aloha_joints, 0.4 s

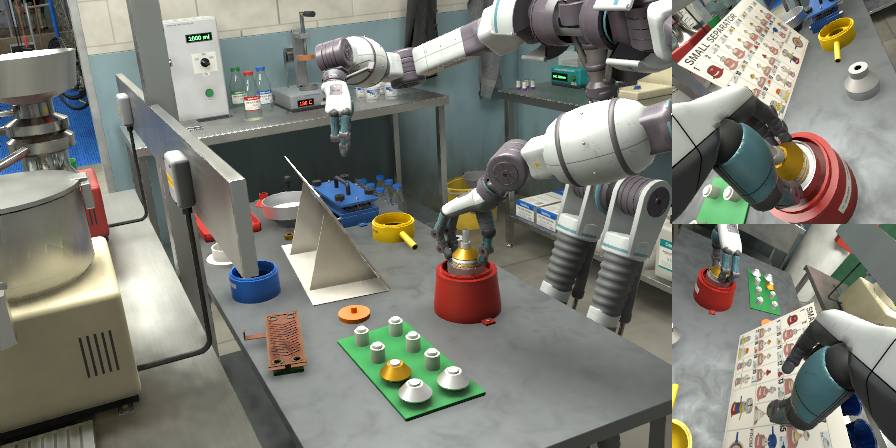R joints 50 66 -34 118 88 -69 -20, 571 -279 302, 0 0 -100, 50 86 0, 26, tips 22 26 153, 22 90 155, 9 54 92. L joints 84 67 -99 122 77 -33 -12, 504 179 134, 1 -4 -100, -42 91 -4, 54, tips 22 -19 153, 34 -93 155, 9 -94 154. Torso joints 544. Base. Camera 1266 1349 716, -35 -88 -34, -91 40 -9
[1.461, 1.176, -1.732, 2.130, 1.351, -0.574, -0.202, 0.46, 0.022, -0.019, 0.153, 0.034, -0.093, 0.155, 0.009, -0.094, 0.154, 0.876, 1.148, -0.588, 2.054, 1.537, -1.211, -0.358, 0.22, 0.022, 0.026, 0.153, 0.022, 0.090, 0.155, 0.009, 0.054, 0.092, 0.544, 0.000, 0.000, 0.000]

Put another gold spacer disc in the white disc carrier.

[1.461, 1.176, -1.732, 2.130, 1.350, -0.573, -0.201, 0.45, 0.023, -0.019, 0.153, 0.034, -0.094, 0.155, 0.009, -0.094, 0.154, 0.876, 1.148, -0.588, 2.053, 1.537, -1.211, -0.358, 0.22, 0.022, 0.025, 0.153, 0.022, 0.090, 0.155, 0.009, 0.054, 0.093, 0.544, 0.000, 0.000, 0.000]
